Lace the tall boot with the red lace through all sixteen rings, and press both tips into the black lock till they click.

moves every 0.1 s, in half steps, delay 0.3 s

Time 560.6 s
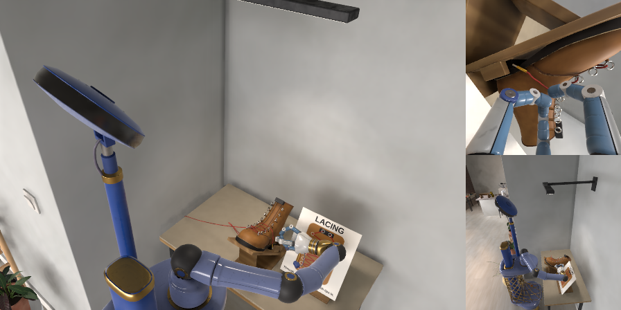C536 R554806528419526553479403516011t500508622i514508633m485508633e549770440

Rt500507492
Rt500507492
Rt500506492
Rt500506491
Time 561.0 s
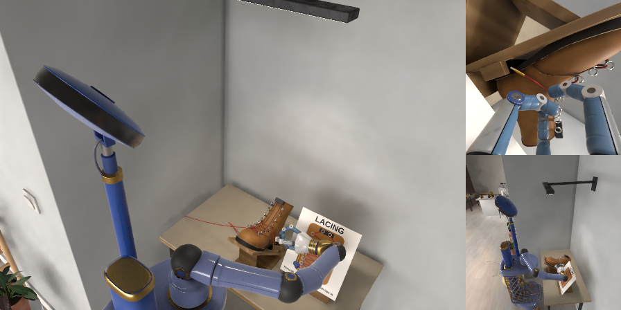C536 R554806528419526553479403516017t500517612i514508633m485508633e549770440

Rt500505492
hold
hold
Rt500501500
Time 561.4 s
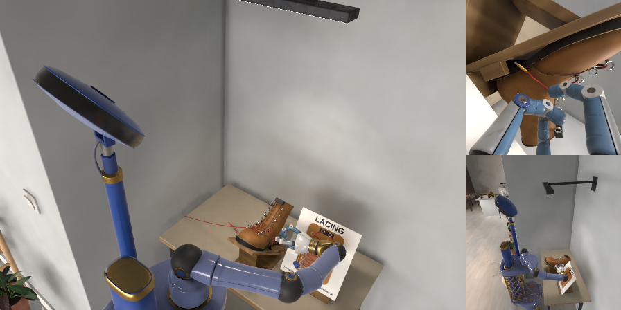C536 R554806528419526553479403516023t500525602i514508633m485508633e549770440

hold
Rt500501502
Rt500500501
Rt500499499
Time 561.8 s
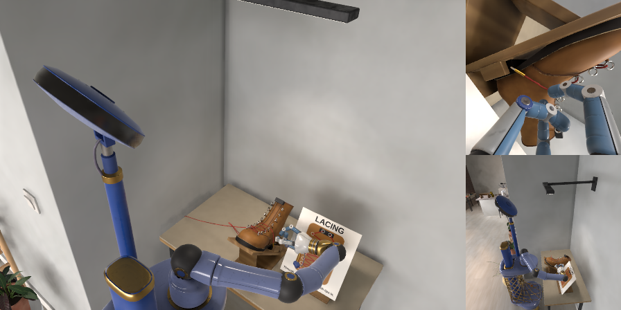C536 R554806528419526553479403516024t500528599i514508633m485508633e549770440

Rt500499500
Rt500499499
Rt500500498
Rt500500498
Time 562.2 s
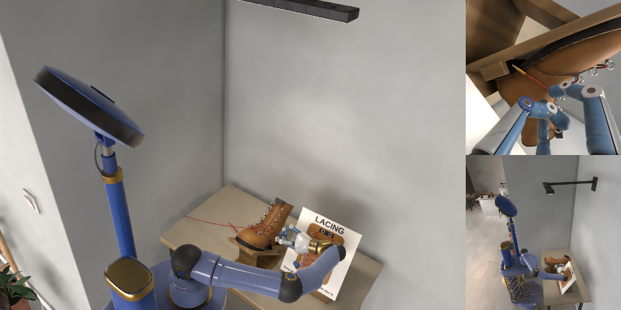C536 R554806528419526553479403516024t500527600i514508633m485508633e549770440

hold
Rt500500501
hold
Rt500501502
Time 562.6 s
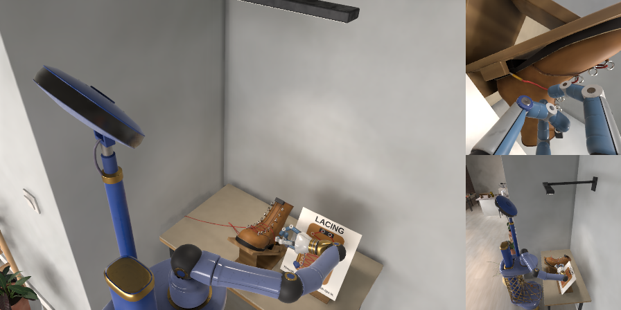C536 R554806528419526553479403516024t500527598i514508633m485508633e549770440

hold
Rt500500499
Rt500499499
hold
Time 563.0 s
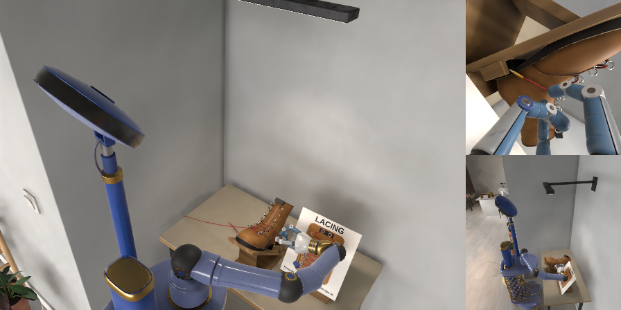C536 R554806528419526553479403516024t500528600i514508633m485508633e549770440

Rt500499499
Rt500500499
hold
Rt500500501
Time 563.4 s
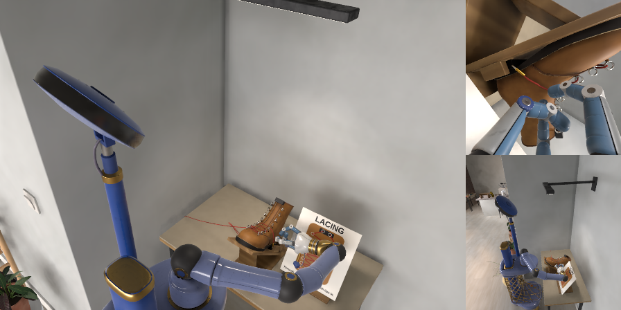C536 R554806528419526553479403516024t500527599i514508633m485508633e549770440

Rt500500502
Rt500501502
hold
R497504501t500500499
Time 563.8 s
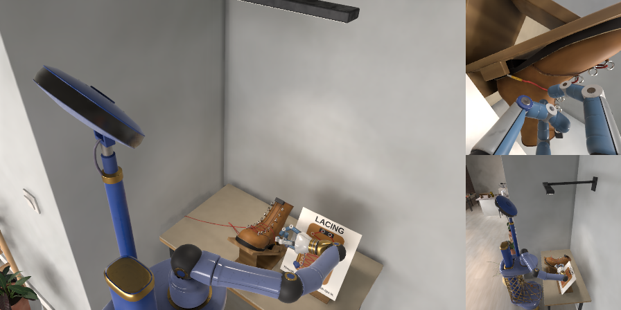C536 R554806528419526553479403516024t500527598i514508633m485508633e549770440

R491516505t500499498
R485526509
R482524511
R483516512
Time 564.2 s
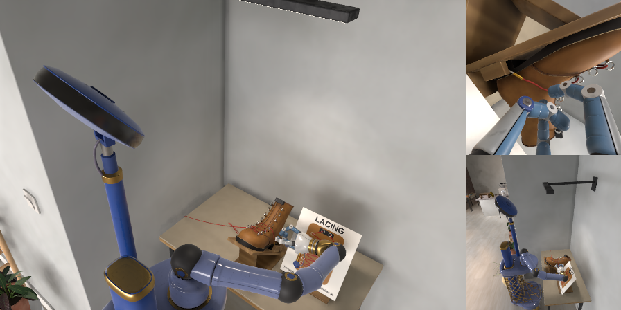C536 R554807528419526553479403516024t500528599i514508633m485508633e549770440

R490508508t500500501
Rt500501501
Rt500501502
Rt500501502
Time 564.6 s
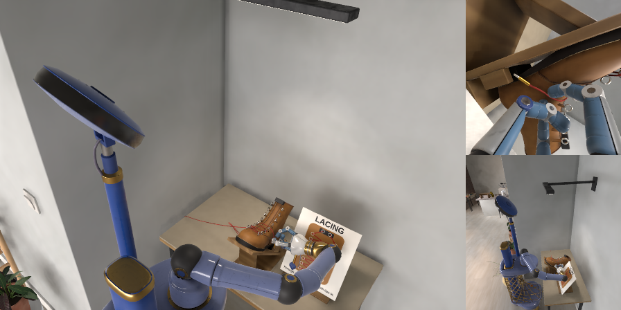C536 R550812531419526553479403516024t500527598i514508633m485508633e549772440

hold
Rt500499498
R497500501t500499499
R497502501t500499498
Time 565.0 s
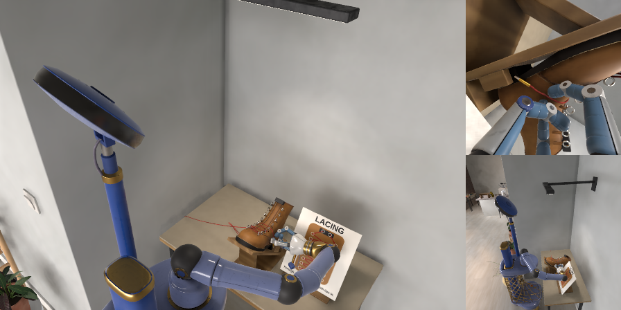C536 R550812530419526553479403516025t500528600i514508633m485508633e548772440

R497502501
R497500501
R497500503
R497500503t500501501
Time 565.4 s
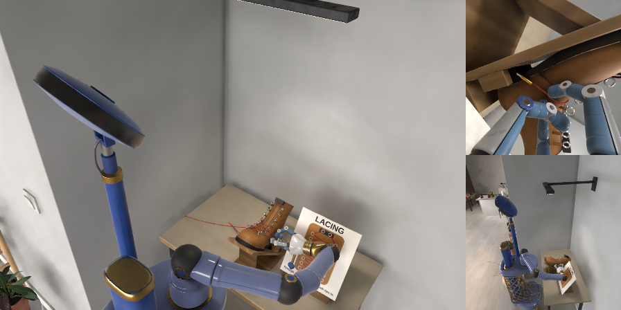C536 R550812531419526553479403516024t500527598i514508633m485508633e548772440

Rt500501502
R497502503t500501502
R494502504
Rt500499499
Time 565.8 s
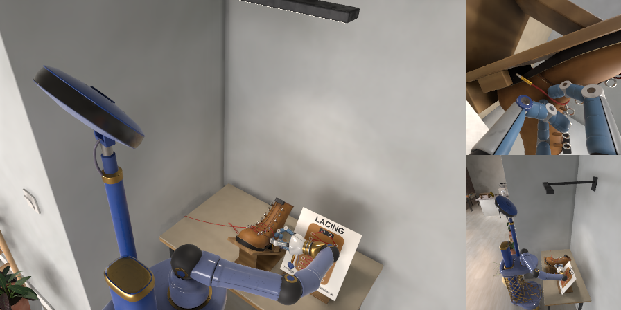C536 R550812531419526553479403516024t500528599i514508632m485508633e548772440

R500500500
Rt500499498
hold
hold
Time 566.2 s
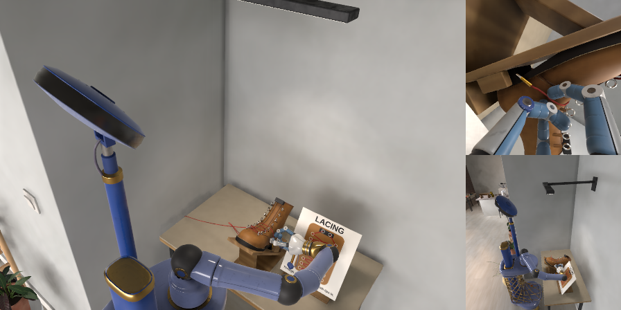C536 R549812531419526553479403516024t500527599i513508631m485508633e548772440

Rt500500501
hold
Rt500501502
R498500504t500501502
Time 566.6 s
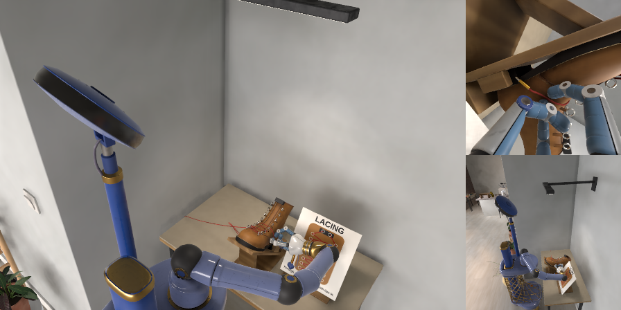C536 R550812531419526553479403516023t500527598i514508632m485508633e548772440

R497500503
R497500503t500500498
R497500503t500499498
hold
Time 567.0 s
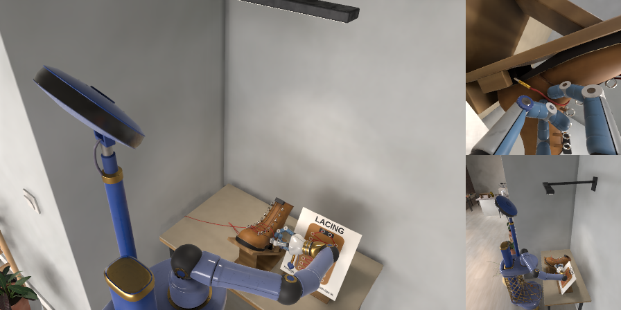C536 R550812531419526553479403516024t500528600i514508632m485508633e548772440

Rt500499499
hold
Rt500500501
R496500505t500501501
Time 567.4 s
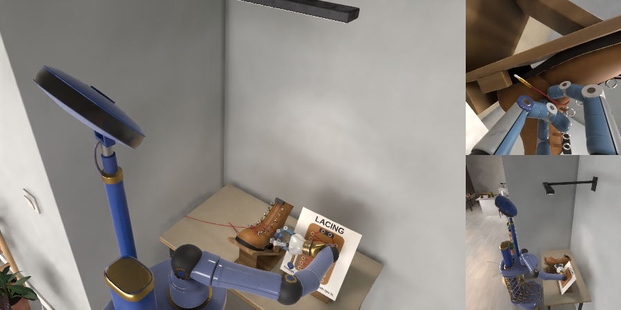C536 R549812531419526553479403516023t500527598i514508631m485508633e548772440

R493502506t500501502
Rt500501502
hold
Rt500499498
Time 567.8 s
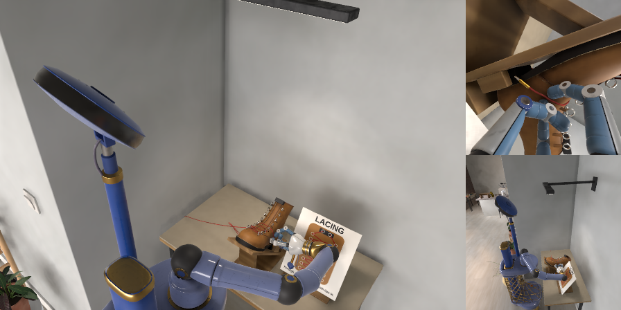C536 R549812531419526553479403516024t500527599i514507631m485508633e548772440

Rt500499498
hold
Rt500500499i496498501m504498501
hold
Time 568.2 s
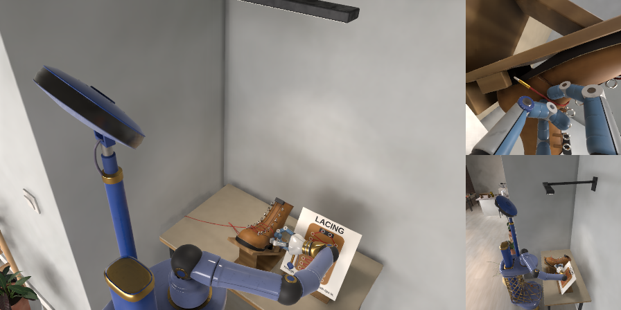C536 R549812531419526553479403516024t500527599i513508631m485508633e548772440

Rt500500501i496498501m504498501
Rm504497501
Rt500500502i498499501m504497501
Rt500501502i498499501m504497501
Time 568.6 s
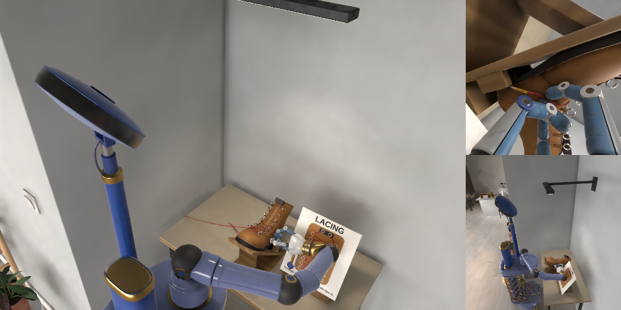C536 R549812531419526553479403516019t500527598i510505631m488507633e548772440

Rt500501501m502498501
Rt500500498m501499502
Rt500499498i499499501m500499502
hold
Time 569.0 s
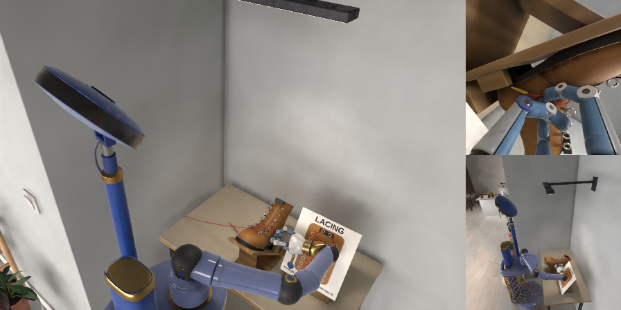C536 R550812531419526553479403516015t500528601i507504631m491506633e548772440

hold
Ri496498501m504497501
Ri493496495
Rt500501501i493497494
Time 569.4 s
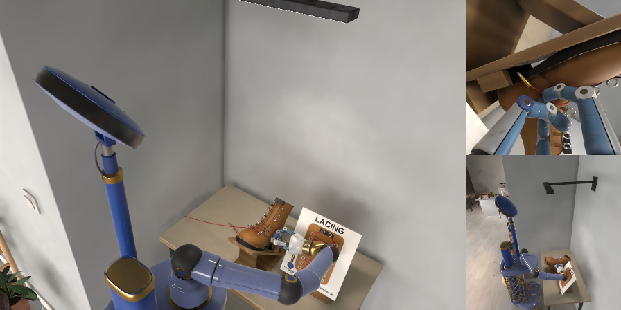C536 R550812531419526553479403516014t500527599i506503632m491505633e548772440

hold
Rt500501501m503499500
Rt500500501
Rt500499499
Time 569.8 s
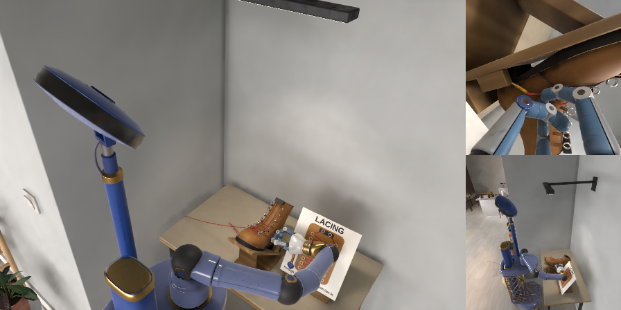C536 R550812531419526553479403516012t500528599i505502631m492504633e548772440

Ri494498495
Rt500499498
hold
Rm502499501
